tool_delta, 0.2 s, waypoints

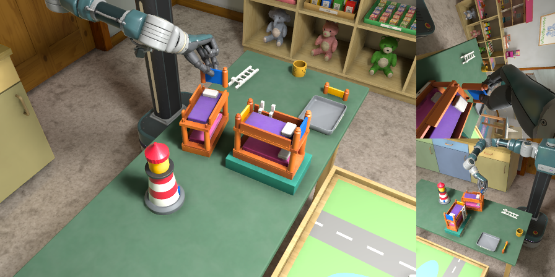R -10 649 933, 56 82 -14, 32 -5 95, 1, tips 15 37 124, 24 52 125, 7 52 125, -10 43 55, -22 42 51. Base. Camera 832, -2 70 71, 100 3 0

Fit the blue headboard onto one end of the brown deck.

R502501501500500500499t502520492i498490496m499491495r500499500l501499501 B500500500
